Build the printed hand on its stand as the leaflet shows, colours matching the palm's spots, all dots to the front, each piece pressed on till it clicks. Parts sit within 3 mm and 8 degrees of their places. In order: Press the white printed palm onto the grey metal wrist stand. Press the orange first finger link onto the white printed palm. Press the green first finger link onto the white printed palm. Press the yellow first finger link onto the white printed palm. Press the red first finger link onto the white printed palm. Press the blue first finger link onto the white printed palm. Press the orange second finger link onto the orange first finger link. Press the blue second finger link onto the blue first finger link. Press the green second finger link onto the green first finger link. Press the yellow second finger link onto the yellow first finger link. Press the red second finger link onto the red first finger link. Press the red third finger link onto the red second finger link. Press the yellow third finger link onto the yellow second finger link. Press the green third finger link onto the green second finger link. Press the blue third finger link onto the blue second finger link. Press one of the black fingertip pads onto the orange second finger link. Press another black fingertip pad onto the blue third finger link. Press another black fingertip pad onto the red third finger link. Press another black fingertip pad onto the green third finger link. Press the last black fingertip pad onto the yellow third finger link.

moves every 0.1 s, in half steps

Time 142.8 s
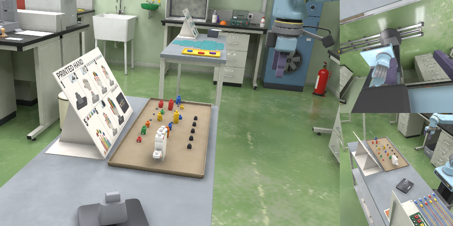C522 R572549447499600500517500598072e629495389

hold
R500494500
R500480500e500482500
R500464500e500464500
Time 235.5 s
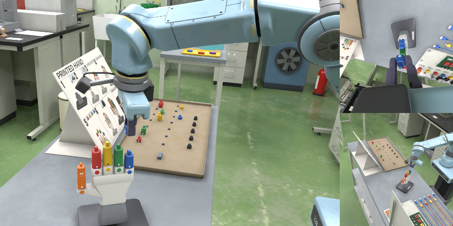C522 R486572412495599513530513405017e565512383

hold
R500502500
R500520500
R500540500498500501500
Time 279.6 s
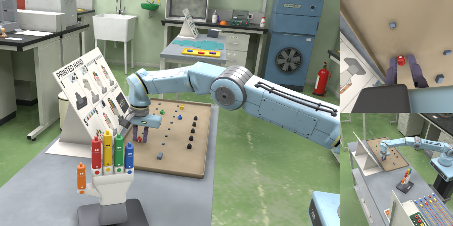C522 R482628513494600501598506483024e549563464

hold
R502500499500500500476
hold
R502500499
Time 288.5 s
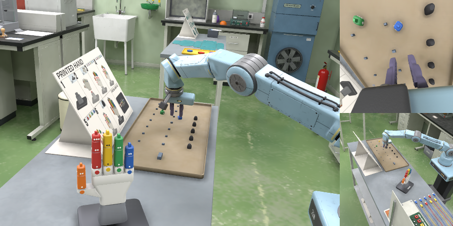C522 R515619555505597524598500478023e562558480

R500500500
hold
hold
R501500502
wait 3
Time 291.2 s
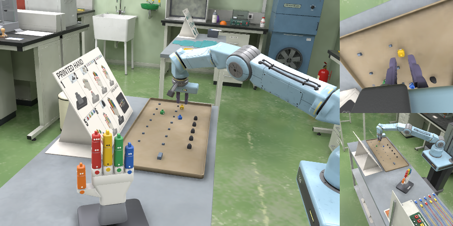C522 R522623599505597523597500477023e568559523

R501532506
R503528507
R504518505
R504510500
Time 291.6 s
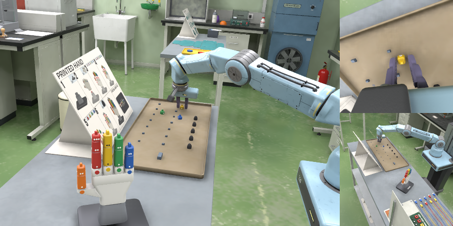C522 R523628600505597524597500477023e568563525

R504504500
hold
R502500499500500500477
hold
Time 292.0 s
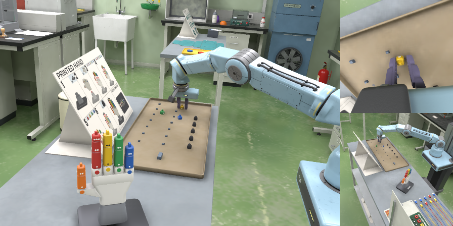C522 R524628600505597524597500477016e569562524

hold
hold
hold
R500492500
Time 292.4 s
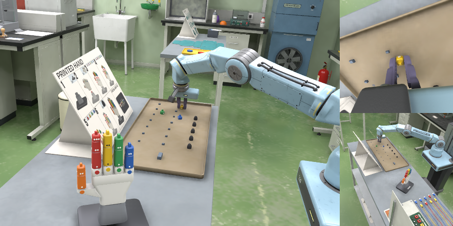C522 R524628600505597524597500477015e569562524

R499482494
R490474463499494498500
R482468429497490499500
R476464404497482499500
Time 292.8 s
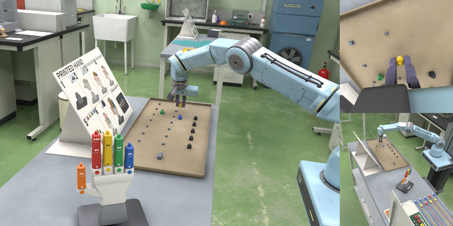C522 R521622589504597523598500483015e567552518

R474462396495476498500
R472462390494472496500
R475462391494470496500
R475460391494466496500
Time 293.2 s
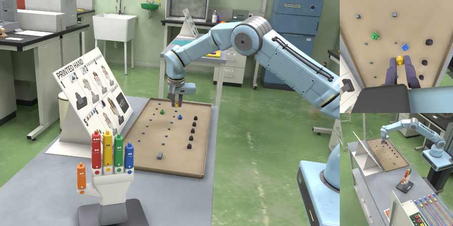C522 R515614565501598520600497505015e565534503

R473458392495466498500
R471460393493466499500
R473458392493466499500
R474458394496466500500
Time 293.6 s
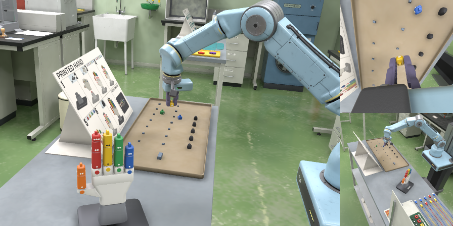C522 R509605541498599516595497531015e568521490

R474460394496466500500
R473460392496464500500
R474460394496464500500
R473458392496464500500
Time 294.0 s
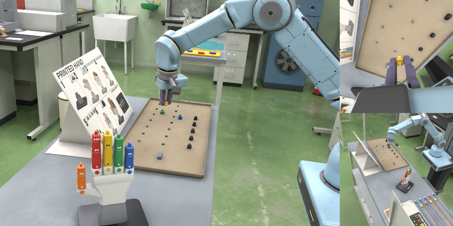C522 R503596517494599512583499556015e572513479

R473460392496464502500
R473462392496464502500
R474462389496464502500
R472462390499464503500
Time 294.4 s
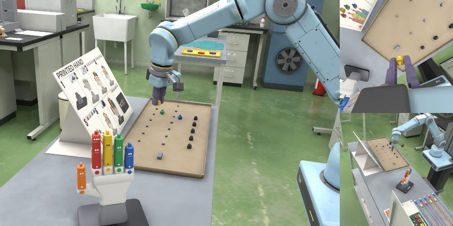C522 R497587493490599507564501577015e575508470

R474462394499464503500
R474462394497464503500
R473464392497464503500
R472466390500464504500
